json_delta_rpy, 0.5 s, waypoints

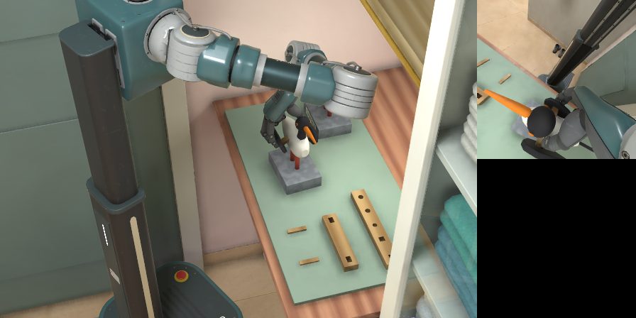R 334 -179 959, 21 -21 -96, -90 34 -27, 70, tips 15 2 125, 24 88 126, 6 86 126, -10 43 56, -22 42 51. Base. Camera -656 -1238 2290, 44 56 -70, 77 -64 -3

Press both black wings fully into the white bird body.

{"arm": {"position": {"x": -0.2, "y": -0.2, "z": 3.6}, "rotation": {"roll": 2.0, "pitch": 5.4, "yaw": 0.1}, "grip": 0.55, "thumb": {"thumb_x": 0.1, "thumb_y": 11.2, "thumb_z": 0.1}, "index": {"index_x": -1.1, "index_y": -4.3, "index_z": 0.0}, "middle": {"middle_x": 0.8, "middle_y": -5.9, "middle_z": -0.9}, "ring": {"ring_x": -0.1, "ring_y": 0.2, "ring_z": 0.0}, "little": {"little_x": 0.4, "little_y": 0.0, "little_z": -0.1}}, "base": {"forward": 0.1, "left": 0.1, "turn_left": 0.0}}
